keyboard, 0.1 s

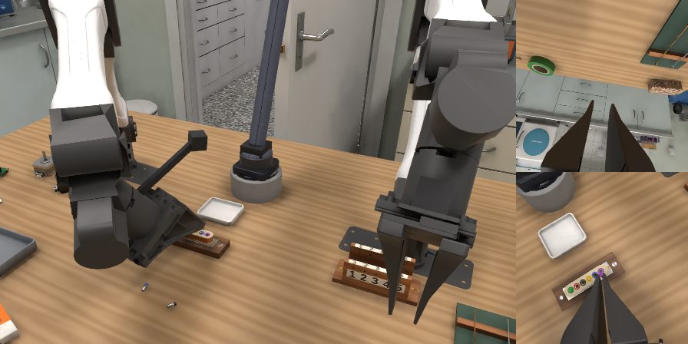R -91 398 538, 45 81 38, 69 -4 -72, 4. L 147 329 305, -32 75 -58, 88 0 -47, 21. Camera 457, 0 50 87, 100 0 0

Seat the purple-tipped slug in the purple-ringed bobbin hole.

R> d1 w1 i1 e1 l1 x4
